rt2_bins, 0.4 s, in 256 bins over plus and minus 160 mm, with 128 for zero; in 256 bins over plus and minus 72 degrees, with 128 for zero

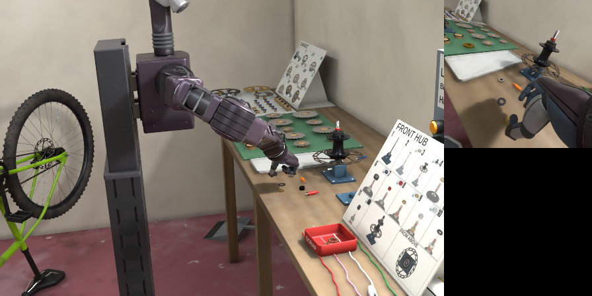R 364 -143 53, -14 36 -92, 93 38 0, 18, tips 14 18 91, 14 61 92, 5 37 62, -8 33 56, -18 33 50. Base. Camera -22 -1746 673, 12 94 -30, 99 -15 -6

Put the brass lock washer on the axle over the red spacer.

0 126 128 100 128 128 128 196 128 128 128 128 128 128 128 128 128 128 128 128 128 128 128 128 128 128
